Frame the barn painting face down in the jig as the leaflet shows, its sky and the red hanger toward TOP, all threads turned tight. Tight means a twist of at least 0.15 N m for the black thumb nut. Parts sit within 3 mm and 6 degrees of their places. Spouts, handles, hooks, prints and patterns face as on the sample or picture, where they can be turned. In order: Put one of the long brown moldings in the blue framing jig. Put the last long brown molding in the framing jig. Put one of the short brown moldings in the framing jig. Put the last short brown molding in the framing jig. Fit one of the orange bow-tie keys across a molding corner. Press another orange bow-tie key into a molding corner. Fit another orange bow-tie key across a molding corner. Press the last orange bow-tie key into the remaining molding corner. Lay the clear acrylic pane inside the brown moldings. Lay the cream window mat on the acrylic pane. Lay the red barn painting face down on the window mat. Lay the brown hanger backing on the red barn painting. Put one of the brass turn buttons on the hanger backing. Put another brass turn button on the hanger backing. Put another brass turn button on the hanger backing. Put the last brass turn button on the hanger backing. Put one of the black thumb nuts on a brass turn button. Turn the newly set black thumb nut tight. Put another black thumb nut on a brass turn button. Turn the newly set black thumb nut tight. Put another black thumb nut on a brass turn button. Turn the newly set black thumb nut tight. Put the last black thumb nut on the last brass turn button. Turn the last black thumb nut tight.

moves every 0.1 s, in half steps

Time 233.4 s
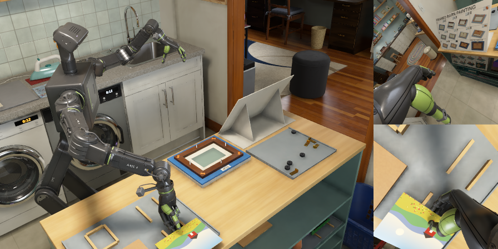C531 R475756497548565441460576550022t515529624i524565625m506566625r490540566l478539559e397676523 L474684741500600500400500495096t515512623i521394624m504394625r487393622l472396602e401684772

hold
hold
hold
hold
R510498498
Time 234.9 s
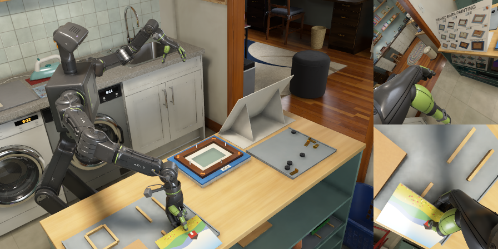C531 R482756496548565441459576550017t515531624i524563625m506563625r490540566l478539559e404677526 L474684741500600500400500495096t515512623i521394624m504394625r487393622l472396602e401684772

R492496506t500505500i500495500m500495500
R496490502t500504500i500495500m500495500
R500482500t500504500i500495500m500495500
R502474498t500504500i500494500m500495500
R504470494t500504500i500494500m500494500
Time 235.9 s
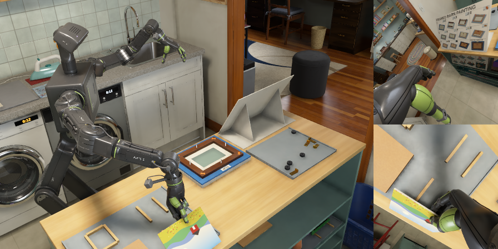C531 R484742493548565441459576550000t515539624i524553625m506554625r490540564l479540557e404673526 L474684741500600500400500495096t515512623i521394624m504394625r487393622l472396602e401684772

R496436502t502520492r500500497l501500497
R494426506r500500497
R490420510m500492496l500500498
R486418514r500500497l500500498
R484426518
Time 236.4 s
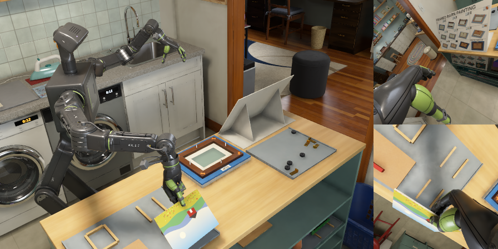C531 R482725495548565441460576550000t515539624i523553625m506553624r490540560l479540554e399668524 L474684741500600500400500495096t515512623i521394624m504394625r487393622l472396602e401684772

R485438520r500501497l500501498
R488464514
hold
Rr500501498l500501499
hold
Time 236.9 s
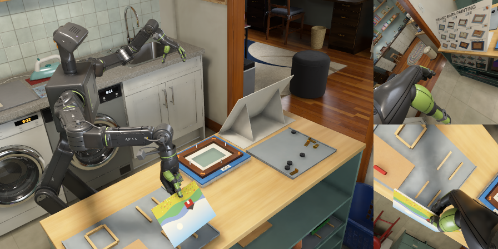C531 R481717497548564440459576550000t515539624i523553625m507553624r490541557l478541552e397667523 L474684741500600500400500495096t515512623i521394624m504394625r487393622l472396602e401684772

R498496502500502500500
R498494508502510500500m499493497r499502499l500501499
R500492516506522500500e520488509
R505490524508534502500e530484517
R505490530512544504500e539482523
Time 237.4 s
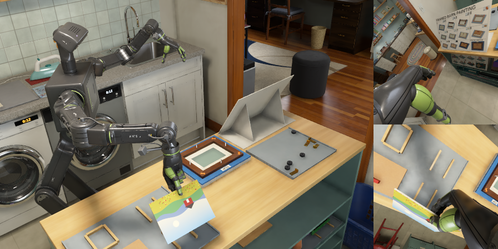C531 R481716500535568436469573561000t515539624i523553625m506553625r490543556l478542551e400665525 L474684741500600500400500495096t515512623i521394624m504394625r487393622l472396602e401684772

R505490532514548504500e541492523
R505488532514550502500e539492523
R505490530514552502500
R505490530514552502500
R505490530514550500500
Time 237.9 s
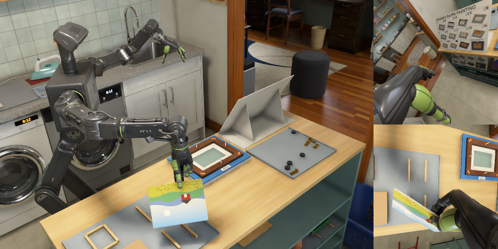C531 R482715507506577436498564577000t515539624i523553625m506553625r490543556l478542551e410663531 L474684741500600500400500495096t515512623i521394624m504394625r487393622l472396602e401684772

R503490530514552500500
R503492528516552498500
R503492528514550496500
R503492526514550494500
R503494528514552494500e498496500
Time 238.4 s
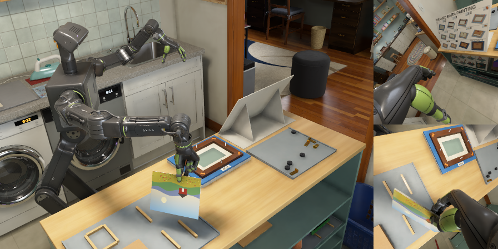C531 R482714516478586453540551576000t515539624i523553625m506553625r490543556l478542551e413663533 L474684741500600500400500495096t515512623i521394624m504394625r487393622l472396602e401684772

R501494526514552492500e492496492
R501494526512552492500e484500488
R501494526510552490500e478500485
R501496526510552488500
R499496526510552488500
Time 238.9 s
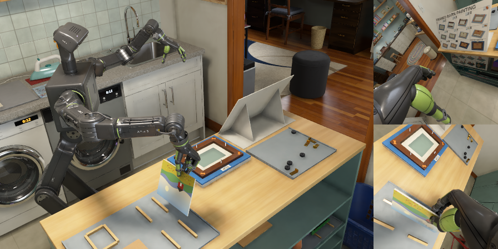C531 R483713523469591473573541555000t515539624i523553625m506553625r490543556l478542551e407663529 L474684741500600500400500495096t515512623i521394624m504394625r487393622l472396602e401684772

R499496526508552488500
R499496528506552486500
R499496528506552484500
R499498528504552484500
R497500528502552486500
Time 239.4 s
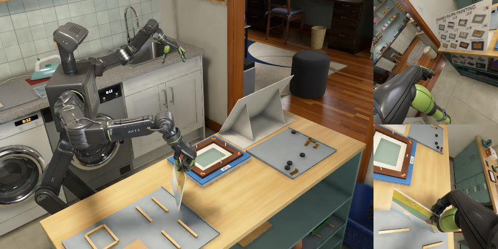C531 R483714532475597494596526511000t515539624i523553625m506553625r490543556l478542551e398665524 L474684741500600500400500495096t515512623i521394624m504394625r487393622l472396602e401684772

R497500530500552486500
R499498530500552486500e484496494
R499500530500552486500
R497500530498552484500
R497502530496552486500
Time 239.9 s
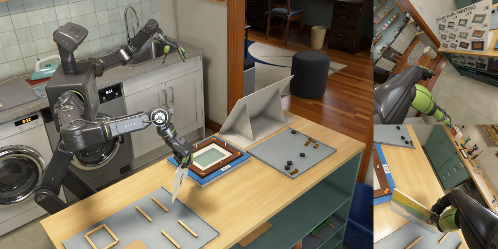C531 R483714540488599502593512465000t515539624i523553625m506553625r490543556l478542551e393665522 L474684741500600500400500495096t515512623i521394624m504394625r487393622l472396602e401684772

R497500530496552486500
R497502530496552486500
R497502528496548488500
R499500522496536490500
R498498516496524494500
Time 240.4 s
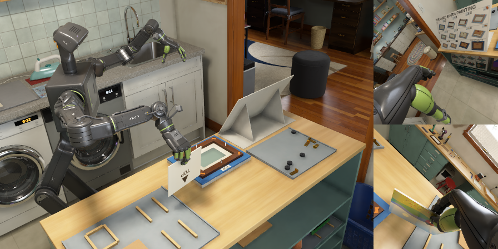C531 R484715546499600500574501433000t515540624i523553625m506554625r490543556l478542551e398664524 L474684741500600500400500495096t515512623i521394624m504394625r487393622l472396602e401684772

R498498508498514498500
hold
hold
hold
R501494522496500494500e512490508
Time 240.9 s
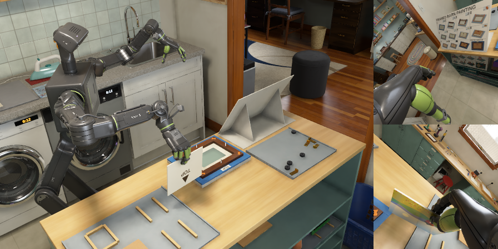C531 R484715547500600499569500428000t515540624i523553625m506554625r490543556l478542551e400663525 L474684741500600500400500495096t515512623i521394624m504394625r487393622l472396602e401684772

R507490548490502488500e526478517
R516484580482502482500
R521484599475502479500
R523484613473502475500
R523488617471504473500e594476588
